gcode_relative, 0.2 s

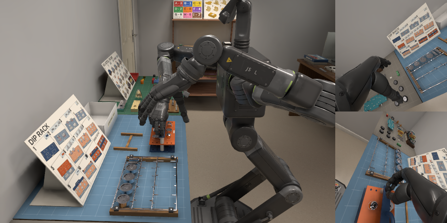R 339 78 106, 0 -1 -100, 32 95 -1, 10, tips 14 33 124, 25 58 126, 6 57 124, -10 42 57, -22 41 51. L 305 473 370, 0 0 -100, -100 0 0, 96, tips 15 12 123, 21 -106 124, 4 -106 125, -13 -107 122, -28 -104 102. Base. Camera 274 1121 687, 3 -91 -42, -100 -4 0

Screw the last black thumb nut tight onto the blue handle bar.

T1 G91 G1 X-0.1 Y0.6 Z0.2 A0.4 B-0.1 C-6.1 S0.0
